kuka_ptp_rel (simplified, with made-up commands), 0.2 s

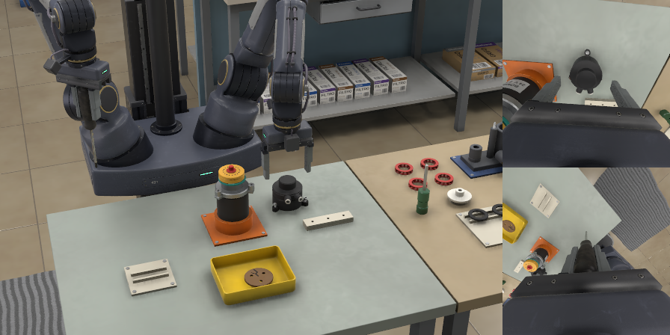R joints 46 -8 55 97 -13 90 -128, 338 -233 326, 0 0 -100, -67 -74 0, 29. L joints -2 14 0 124 -28 47 22, 353 223 95, 0 0 -100, 2 100 0, 95. Torso joints 531. Base. Camera 1968 -352 1146, -82 24 -52, 30 95 -2

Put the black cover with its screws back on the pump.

R: PTP_REL {A1 0.00, A2 0.05, A3 0.04, A4 -0.03, A5 -0.04, A6 0.01, A7 0.04}
R: GRIP(18.6)
L: PTP_REL {A1 0.16, A2 1.28, A3 -0.44, A4 0.21, A5 -0.62, A6 -1.47, A7 0.90}
L: GRIP(95.9)
